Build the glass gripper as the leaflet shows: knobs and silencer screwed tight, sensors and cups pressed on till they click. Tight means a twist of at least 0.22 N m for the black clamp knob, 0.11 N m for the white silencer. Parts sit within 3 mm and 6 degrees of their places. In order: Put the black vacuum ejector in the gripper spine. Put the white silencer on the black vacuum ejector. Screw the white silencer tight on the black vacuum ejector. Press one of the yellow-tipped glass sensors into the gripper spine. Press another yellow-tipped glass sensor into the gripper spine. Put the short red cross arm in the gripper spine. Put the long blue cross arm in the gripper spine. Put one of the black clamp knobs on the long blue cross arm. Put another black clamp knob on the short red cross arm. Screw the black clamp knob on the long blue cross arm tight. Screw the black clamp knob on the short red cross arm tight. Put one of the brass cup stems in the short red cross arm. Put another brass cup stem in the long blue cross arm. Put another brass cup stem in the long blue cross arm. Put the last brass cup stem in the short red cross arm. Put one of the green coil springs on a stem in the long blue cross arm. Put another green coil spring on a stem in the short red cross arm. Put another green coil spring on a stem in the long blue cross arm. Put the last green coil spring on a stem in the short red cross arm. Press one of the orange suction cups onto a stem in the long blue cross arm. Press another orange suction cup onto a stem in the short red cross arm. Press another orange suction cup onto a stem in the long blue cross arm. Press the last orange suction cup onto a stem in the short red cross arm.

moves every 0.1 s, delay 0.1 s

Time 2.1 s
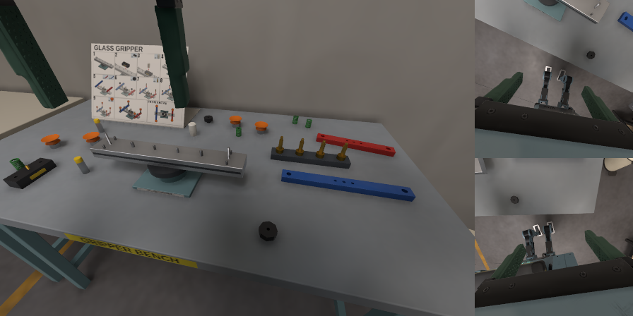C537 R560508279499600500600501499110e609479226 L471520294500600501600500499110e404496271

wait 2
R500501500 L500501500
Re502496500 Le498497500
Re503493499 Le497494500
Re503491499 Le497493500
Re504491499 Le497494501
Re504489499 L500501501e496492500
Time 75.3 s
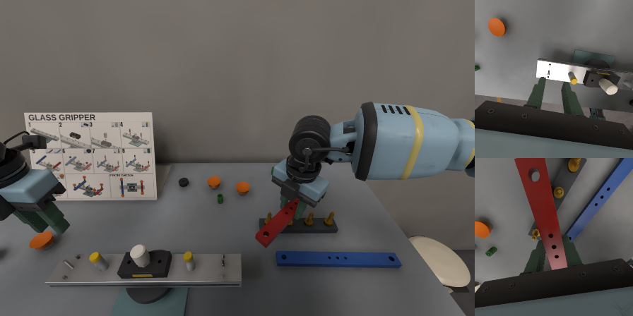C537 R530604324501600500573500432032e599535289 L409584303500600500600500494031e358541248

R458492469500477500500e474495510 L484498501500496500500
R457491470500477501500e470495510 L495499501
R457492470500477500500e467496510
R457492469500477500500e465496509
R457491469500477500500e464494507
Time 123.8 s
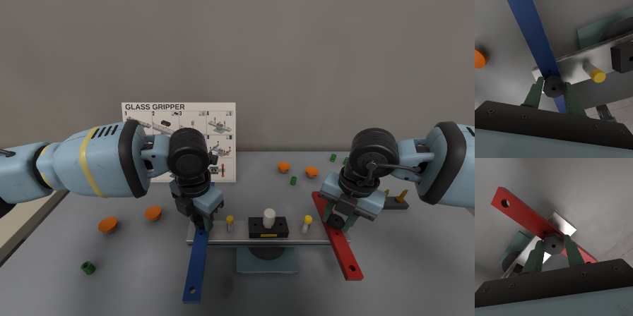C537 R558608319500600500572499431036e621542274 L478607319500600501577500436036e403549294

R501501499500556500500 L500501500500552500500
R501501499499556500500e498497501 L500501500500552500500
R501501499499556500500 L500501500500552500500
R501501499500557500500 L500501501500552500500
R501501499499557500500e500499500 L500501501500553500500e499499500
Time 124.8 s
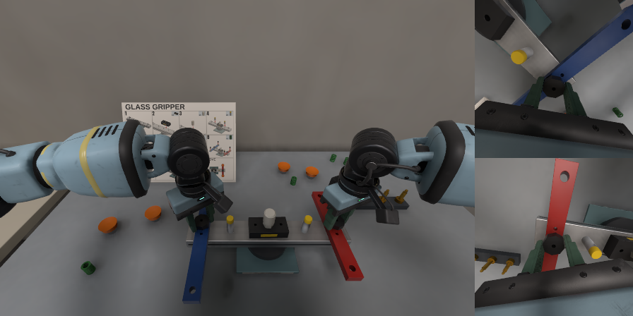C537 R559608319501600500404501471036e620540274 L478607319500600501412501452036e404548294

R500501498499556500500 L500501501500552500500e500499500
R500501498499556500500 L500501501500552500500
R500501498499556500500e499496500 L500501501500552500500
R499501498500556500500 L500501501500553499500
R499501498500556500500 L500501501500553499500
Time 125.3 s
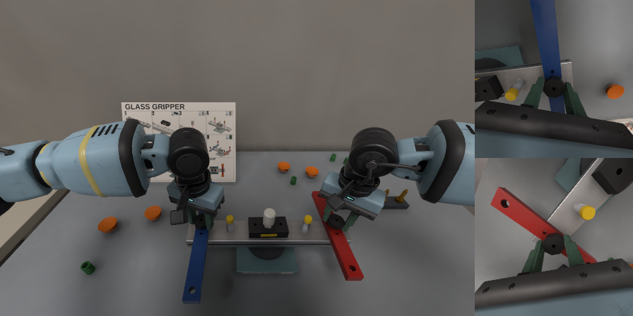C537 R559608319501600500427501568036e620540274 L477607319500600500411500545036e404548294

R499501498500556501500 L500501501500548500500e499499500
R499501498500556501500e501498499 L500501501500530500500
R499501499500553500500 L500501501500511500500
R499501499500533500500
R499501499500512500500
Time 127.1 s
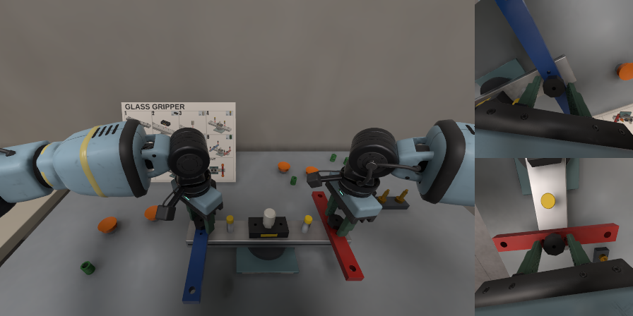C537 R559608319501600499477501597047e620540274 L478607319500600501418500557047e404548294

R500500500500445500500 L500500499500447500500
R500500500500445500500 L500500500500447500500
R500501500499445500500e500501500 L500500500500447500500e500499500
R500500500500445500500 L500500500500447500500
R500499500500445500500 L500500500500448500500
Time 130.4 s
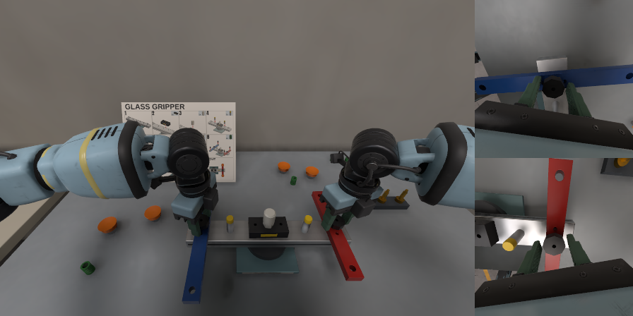C537 R558608318500600499595500530047e621542274 L478607319500600501533499595047e403550294

R500500500500524500460 L500500500500523500461e500497500
R499501500500543500490 L500500501500542500500
R499501500500553500490e500497500 L500500500500551500500
R499501500500555500490 L500500500500553500500
R500501499500555500500 L500500500500553500500e500497500
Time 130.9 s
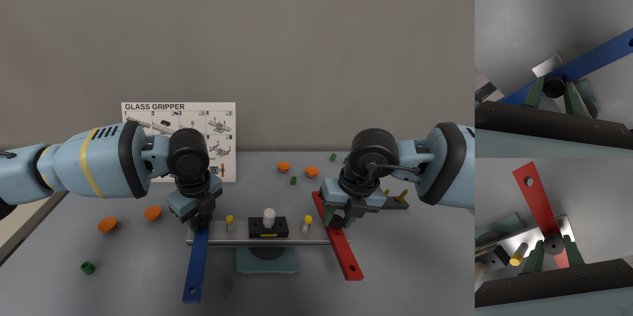C537 R558608319501600500597499476036e621542274 L477607319500600501576499565036e403549294

R500501499500555500500 L500500500500553500500
R500501499499555500500 L500500500500553500500
R500501499500555500500e500498500 L500500500500553500500e500499500
R500501499500555500500 L500500500500553500500
R500501499500555500500 L500500500500553500500
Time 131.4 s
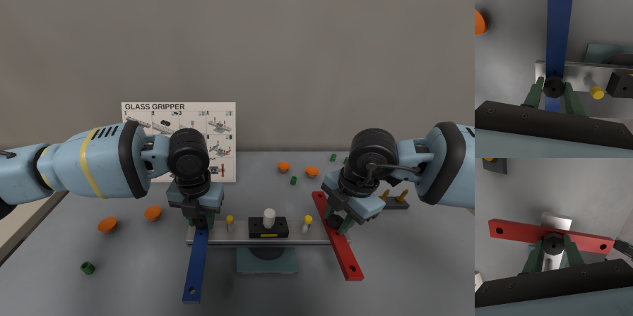C537 R558608319501600500530499405036e620541274 L478608319500600501596500473036e403549294

R500501499500556500500e500499500 L500500500500553500500e500499500
R500501499500556500500 L500500500500553500500
R500501499500555500500 L500500501500552500500
R500501498500555500500e500498500 L500500501500552500500e500499500
R500501498500555500500 L500500501500553500500
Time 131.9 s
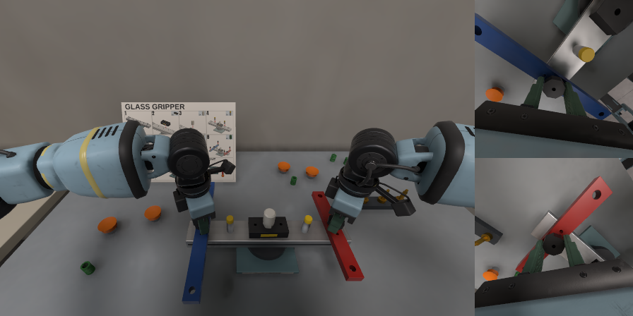C537 R558608319501600499434500425036e620541274 L478608319500600501531501405036e404549294

R500501498500555500500 L500500501500553500500
R499501498500555500500 L500500501500553500500e500498500
R499501498500555500500 L500500501500553500500
R499501498500555500500e500498500 L500500501500553500500
R499501498500555500500 L500500501500553500500e500499500
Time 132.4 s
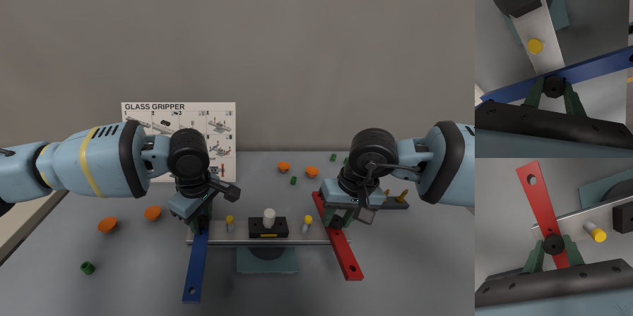C537 R559608319501600500402501518036e620541274 L477608319500600501437501422036e403548294

R499501498500555500500 L500500501500553500500
R499501498500555500500 L500500501500553500500
R499501498500555500500e500498500 L500500501500553500500e500499500
R498501498500555500500 L500500501500553500500
R498501498500555500500 L500500501500553500500
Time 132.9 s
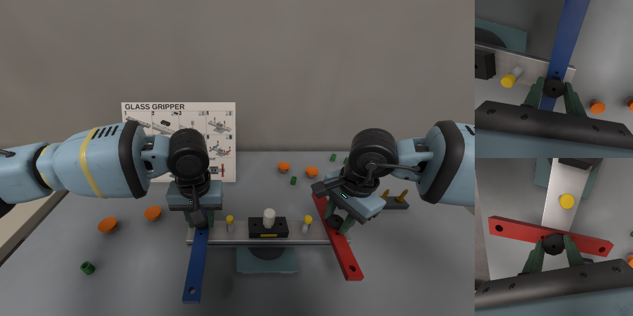C537 R559608319501600499465501594036e620540274 L477608319500600501400500509036e403548294

R498501499500551500500 L500500501500552500500e500498500
R498501499500532500500 L500500501500552500500
L500500501500549500500
R498501499500502500500 L500500501500531500500
L500500501500512500500
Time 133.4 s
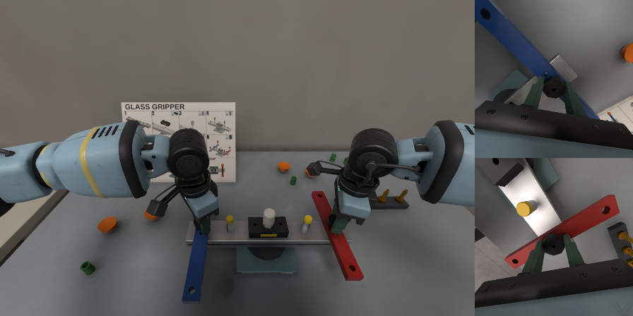C537 R559608319501600499533500594036e620540274 L477608319500600501450500587036e403548294

hold
hold
R500500500500500500500
hold
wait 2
R499500500500498500511 L500500501500498500511
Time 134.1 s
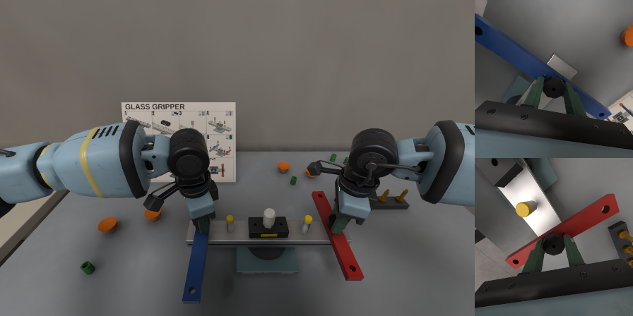C537 R559608319501600499534501594036e620540274 L477608319500600501460500592036e404549294

R498501499500493500500 L500500501500494500500
R499501499500475500500 L500500500500476500500
R500500500500456500500 L500500499500458500500
R500500500500447500500e500500500 L500500499500449500500e500500500
R500500500500445500500 L500500500500447500500
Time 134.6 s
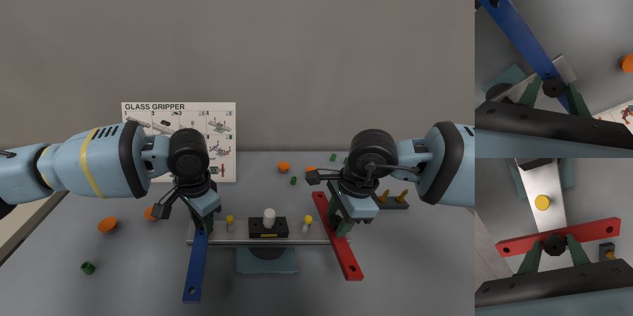C537 R558608318501600499489501599047e620540274 L477608319500600501425500566047e403549294

R500500500500445500500 L500500500500447500500
R501500500500445500500e501501499 L500501500500447500500e500500500
R500500500500445501500 L500500500500447500500
R500500500500445501500 L500500500500448500500
R500501500500446500500e500500500 L500500500500448500500
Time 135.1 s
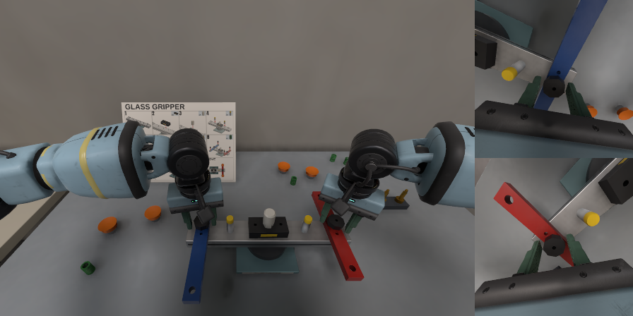C537 R558608318500600499409501542047e620541274 L478608319501600501403501474047e403549294

R500500501500445500500 L500500500500447500500
R500499501500445500500 L500500500499447500500e500498500
R500500500500445500500 L500501500499447500500
R500500500500445500500e500499500 L501499500500447500500
R500501500500445500500 L500500500500447500500
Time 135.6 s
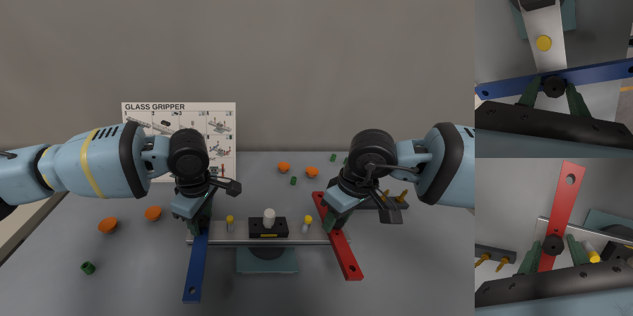C537 R558608319501600499417500444047e620542274 L477608319501600500468501405047e403550294

R500500500500445500500 L500500500500448500500
R500500500500445500500 L500500500500448500500e500500500
R500500500500445501500 L500500500500447500500
R500500499500446501500e501499499 L500500500500447500500
R500500499500445500500 L500501500499447500500
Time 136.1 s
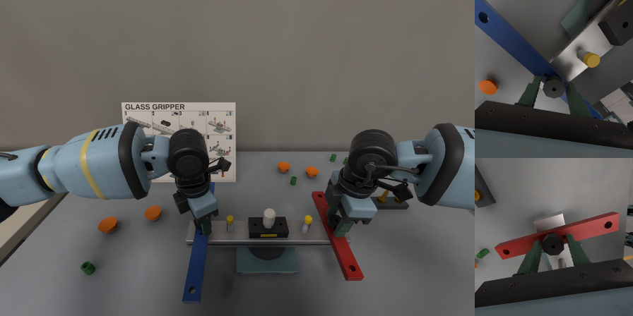C537 R558608319500600499505499400047e621543274 L478608320501600501561500421047e403550294

R500500500500445500500 L500500500499447500500e500499500
R500500501500445500500 L500500500500447500500
R500500501500445500500 L500500500500448500500
R500500500500445500500e500499500 L500500499500448500500
R500500500500445500500 L500500500500447500500
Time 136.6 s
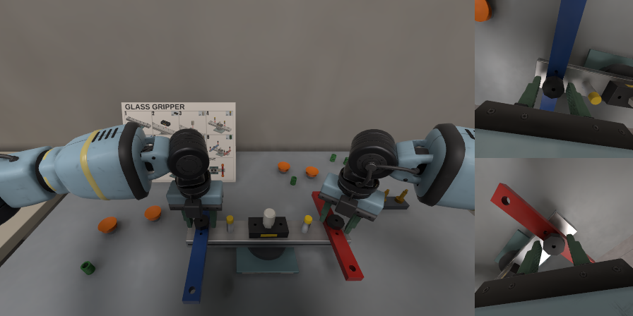C537 R558608319500600499588499452047e621543274 L478608319501600501600499507047e403551294

R500500499500446500500 L500500500500447500500e500499500
R500500500500449500500 L500500500500447500500
R500500500500468500500 L500499501500448500500
R500501500500488500500 L500501500500451500500
R500500500 L500500500500469500500
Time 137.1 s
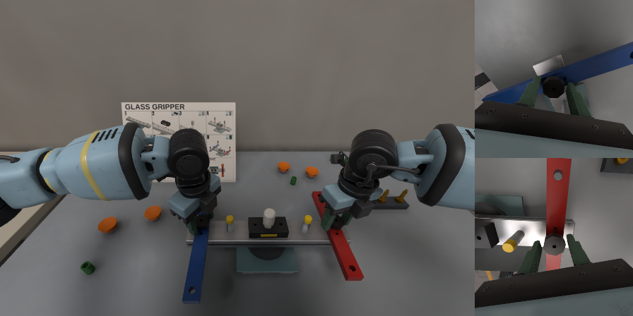C537 R558608318500600499596500529047e621543274 L477608320500600501550499587047e403552294

L500500500500489500500
hold
hold
R500500500500501499460 L500500500500501500460
R500500500500506499460 L500500500500505500460e500496500
R500500500500524500460 L500500500500523500460e500496500
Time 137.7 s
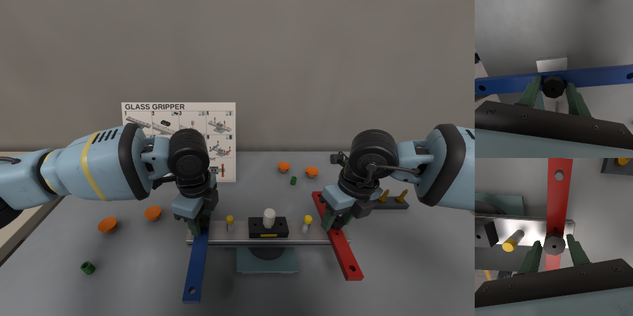C537 R558608318501600499596499529040e621543274 L478608320500600501533499594042e403553294

R499500500500544501500 L500500501500543500490
R499500500500553500500e500497500 L500500501500552500490
R499500500500555500500 L500500500500553500490
R500500500500555501500 L500500500500553500500e499497500
R500500500500555500500 L500500500500553500500
